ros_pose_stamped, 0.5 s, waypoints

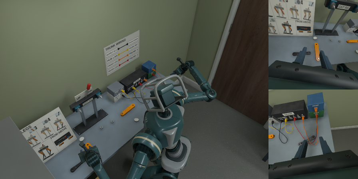R 170 -626 207, 62 -11 -77, -18 -98 0, 41. L 394 364 242, 66 -41 -63, -54 -84 -1, 45. Base. Camera -195 834 1443, 33 -63 -70, -89 -46 -1
right_pose: {position: {x: 0.1698, y: -0.6259, z: 0.2071}, orientation: {x: 0.938, y: -0.083, z: 0.335, w: 0.029}}
right_gripper: {position: 0.0414}
left_pose: {position: {x: 0.3940, y: 0.3640, z: 0.2424}, orientation: {x: 0.867, y: -0.255, z: 0.412, w: 0.113}}
left_gripper: {position: 0.0447}
base: {forward: 0.0000, left: 0.0000, turn_left: 0.000}

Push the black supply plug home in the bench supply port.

right_pose: {position: {x: 0.2570, y: -0.5663, z: 0.1968}, orientation: {x: 0.937, y: -0.094, z: 0.334, w: 0.032}}
right_gripper: {position: 0.0384}
base: {forward: 0.0001, left: 0.0000, turn_left: 0.000}
